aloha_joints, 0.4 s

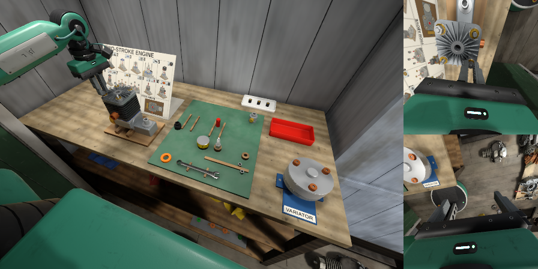R joints 150 83 -128 124 -72 104 -139, 397 -422 254, 0 0 -100, 0 -100 0, 110. L joints 121 83 -107 97 -85 102 -79, 490 579 218, 0 0 -100, -100 5 0, 12. Torso joints 577. Base. Head 22 46. Camera 127 31 548, 64 26 -73, 37 -93 0
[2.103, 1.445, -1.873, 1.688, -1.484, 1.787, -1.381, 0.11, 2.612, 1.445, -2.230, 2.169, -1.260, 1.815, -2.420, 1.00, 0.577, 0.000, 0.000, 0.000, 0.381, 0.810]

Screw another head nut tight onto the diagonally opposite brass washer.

[2.143, 1.442, -1.916, 1.687, -1.477, 1.780, -2.276, 0.00, 2.613, 1.445, -2.229, 2.168, -1.259, 1.816, -2.420, 1.00, 0.576, 0.000, 0.000, 0.000, 0.379, 0.810]
